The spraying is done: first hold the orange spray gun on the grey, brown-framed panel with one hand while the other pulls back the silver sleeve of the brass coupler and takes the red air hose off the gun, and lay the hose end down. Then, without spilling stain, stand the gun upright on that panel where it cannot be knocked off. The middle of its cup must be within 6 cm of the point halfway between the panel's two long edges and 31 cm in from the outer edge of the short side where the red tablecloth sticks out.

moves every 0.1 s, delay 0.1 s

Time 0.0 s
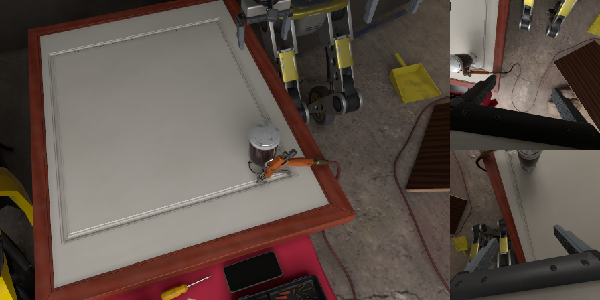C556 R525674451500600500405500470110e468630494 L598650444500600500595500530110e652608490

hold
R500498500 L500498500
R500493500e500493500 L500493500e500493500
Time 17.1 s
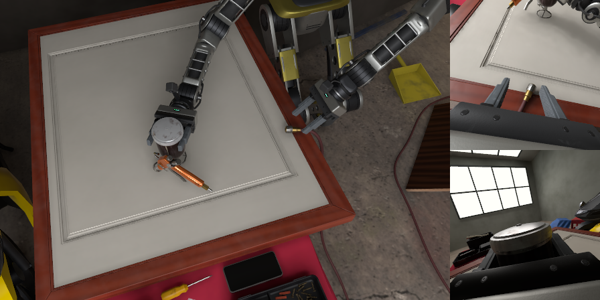C556 R459710392479485403402500521075e491711514 L556726424433571478469500595061e645654474

R501503500 L528486500
L519491500
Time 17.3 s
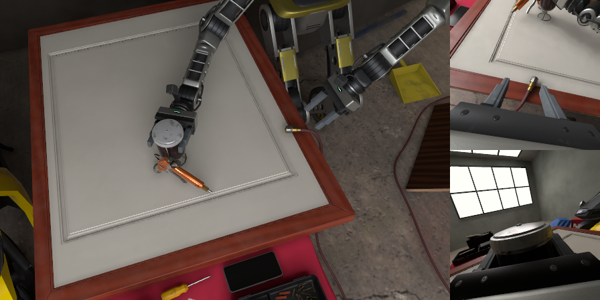C556 R459712392479485403402499521075e491711514 L563721424433571478469500595061e652650474

L509497500
hold
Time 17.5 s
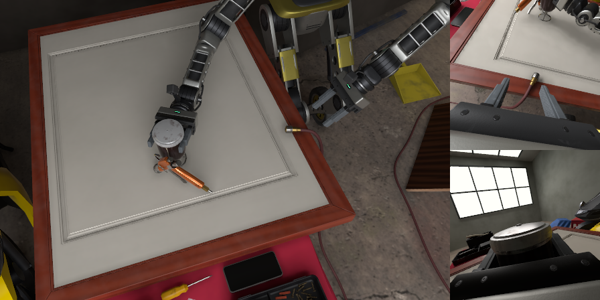C556 R459712392479485403402499521075e491711514 L568719424432570478469500595061e656649475

hold
L500500500
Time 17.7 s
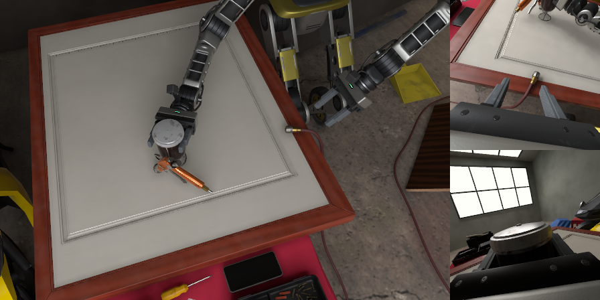C556 R459712392479485403402499521075e491711514 L568719424432570479470500595061e657649475

hold
hold
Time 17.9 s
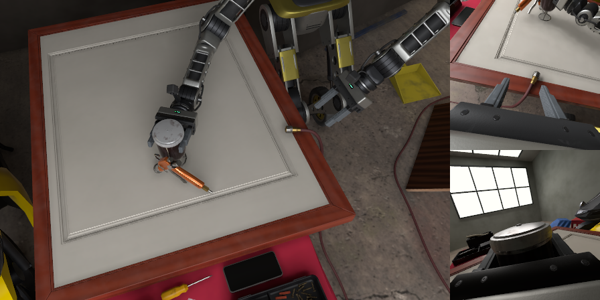C556 R460712392479484403402499521075e491711514 L568719424432570479470500595061e657649475

hold
hold
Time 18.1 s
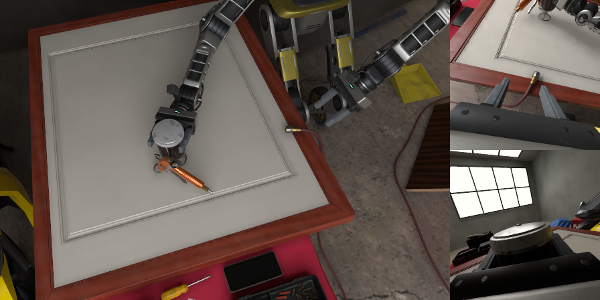C556 R459712392479484403402499521075e491711514 L568719424432570479470500595061e657649475

hold
hold
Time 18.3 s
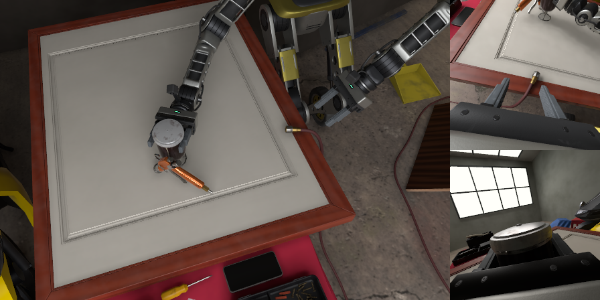C556 R459712392479484403402499521075e491711514 L568719424432571479470500595061e657649475

hold
R500504500500500499529
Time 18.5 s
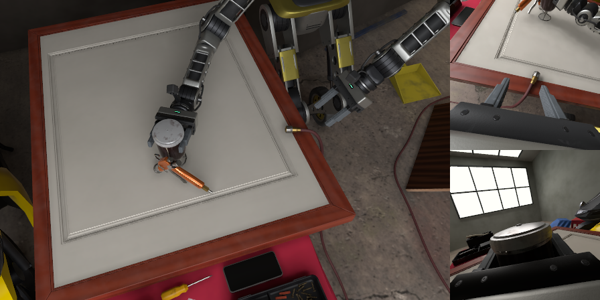C556 R459712392479484403402499521075e491711514 L568719424432571479470500595061e657649475

hold
R500502500
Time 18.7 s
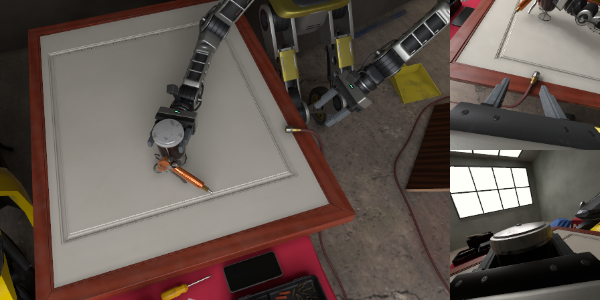C556 R460713392479485403402499521100e491711514 L568719424432571479470500595061e657649475

hold
R500499504
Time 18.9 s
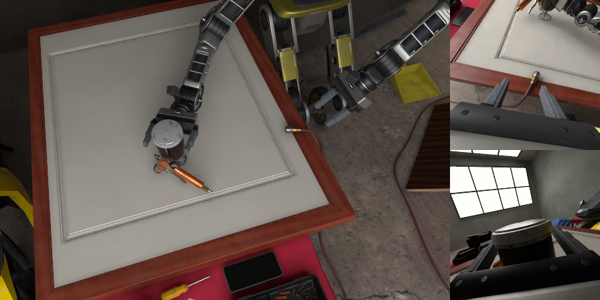C556 R460713392479485403402500521104e491711513 L568719424432571479470500595061e657649475

R502499512
R505498523
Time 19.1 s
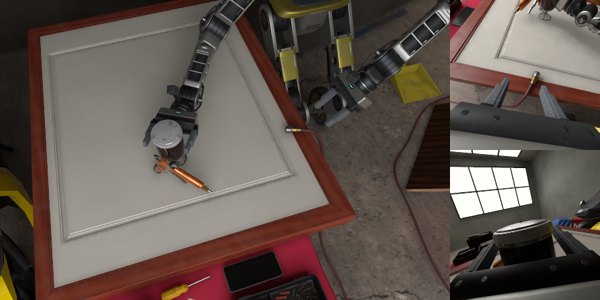C556 R460712393479485403402500521104e491711516 L568719424432571479470500595061e657649475

R508496533
R509491539
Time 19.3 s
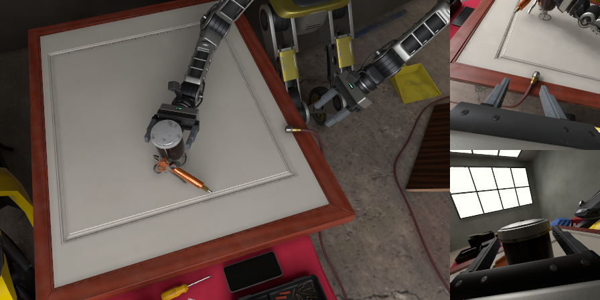C556 R461712399479485403402500521104e493711523 L568719424432571479470500595061e657649475

R509482540
R508473536
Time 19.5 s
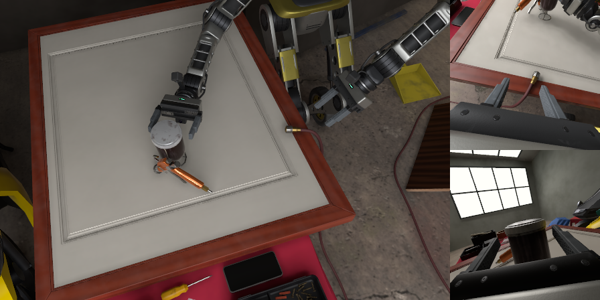C556 R463709408479485403402500522104e495711532 L568719424432571479470500595061e657649475

R507466530
R506467523
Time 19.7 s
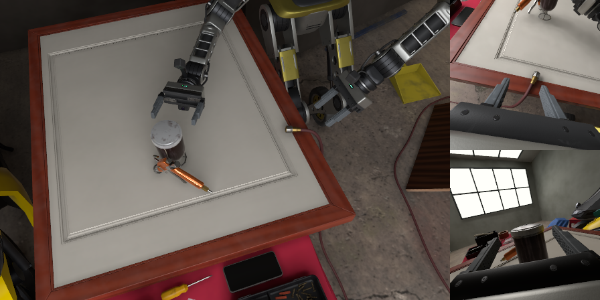C556 R464705413479485403402500522104e495710536 L568719424432571479470500595061e657649475

R504475516
R502485509
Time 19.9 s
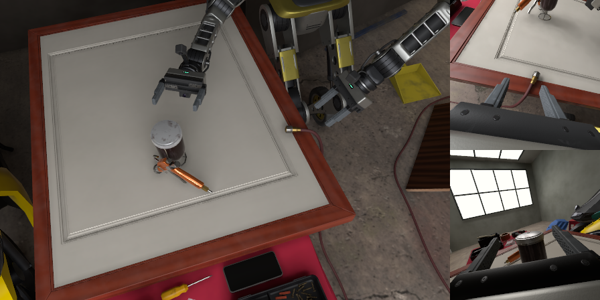C556 R465698419479485403402500522104e496708541 L568719424432570479470500595061e657649475

hold
hold
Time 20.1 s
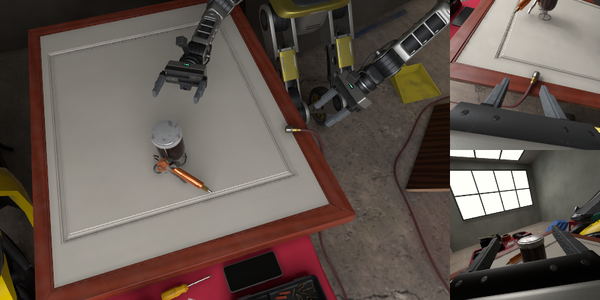C556 R466694421479485403402500522104e496707544 L568719424432570479470500595061e657649475

R500501500
hold
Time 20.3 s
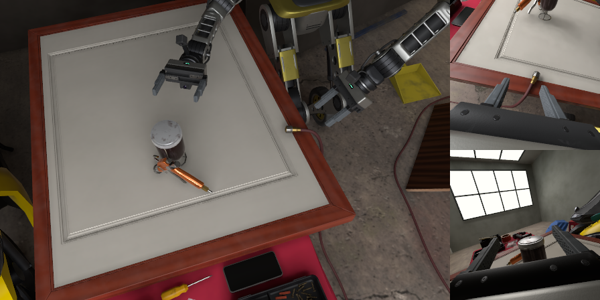C556 R466694421479485403402500522104e496707544 L568719424432571479470500595061e657649475

R500500500
hold
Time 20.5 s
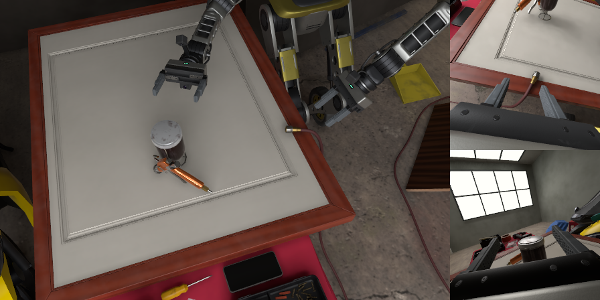C556 R466694421479485403402500521104e496707544 L568719424432571479470500595061e657649475

hold
hold
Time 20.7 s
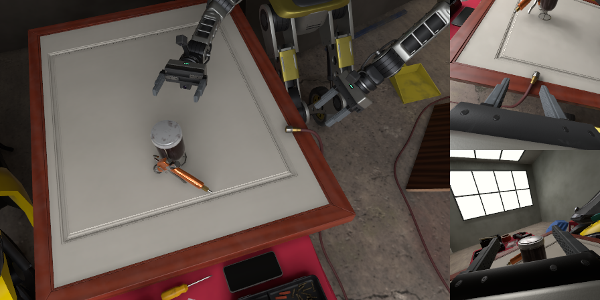C556 R466694421479485403402500521104e496707544 L568719424432571479470500595061e657649475

hold
hold
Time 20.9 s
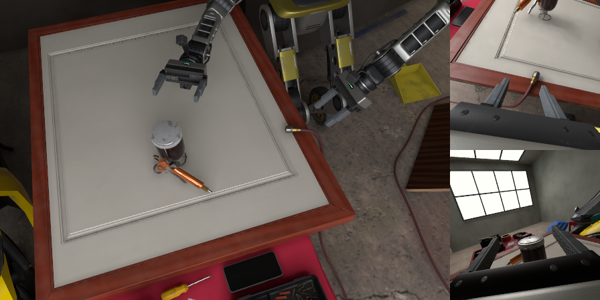C556 R466694421479485403402500521104e496707544 L568719424432571479470500595061e657649475

hold
hold
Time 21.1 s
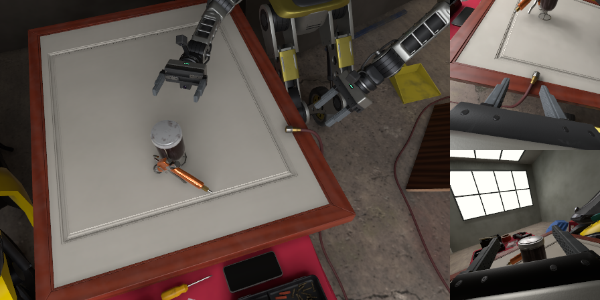C556 R466694421479485403402500521104e496707544 L568719424432571479470500595061e657649475

done
